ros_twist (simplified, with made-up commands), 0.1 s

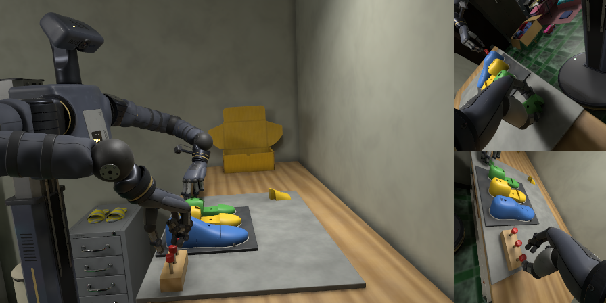R 423 -382 107, 0 0 -100, 64 77 0, 25, tips 15 28 124, 24 67 126, 6 68 125, -10 40 66, -21 39 59. L 373 140 29, 0 0 -100, 25 97 0, 35, tips 15 -21 124, 24 -71 125, 7 -72 125, -10 -40 60, -21 -39 54. Camera 608 -1006 402, -8 98 -17, 100 7 -6

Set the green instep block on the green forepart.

right_twist: {linear: {x: 0.000, y: 0.000, z: 0.000}, angular: {x: 0.00, y: 0.00, z: 0.00}}
right_gripper: {position: 0.028}
right_thumb: {thumb_x: 0.000, thumb_y: 0.000, thumb_z: 0.000}
right_index: {index_x: 0.000, index_y: 0.000, index_z: 0.000}
right_middle: {middle_x: 0.000, middle_y: 0.000, middle_z: 0.000}
right_ring: {ring_x: 0.000, ring_y: 0.000, ring_z: 0.000}
right_little: {little_x: 0.000, little_y: 0.000, little_z: 0.000}
left_twist: {linear: {x: -0.001, y: 0.000, z: 0.110}, angular: {x: 0.00, y: 0.00, z: 0.00}}
left_gripper: {position: 0.020}
left_thumb: {thumb_x: 0.000, thumb_y: 0.000, thumb_z: 0.000}
left_index: {index_x: 0.000, index_y: 0.000, index_z: 0.000}
left_middle: {middle_x: 0.000, middle_y: 0.000, middle_z: 0.000}
left_ring: {ring_x: 0.001, ring_y: -0.009, ring_z: -0.025}
left_little: {little_x: -0.004, little_y: -0.010, little_z: -0.012}
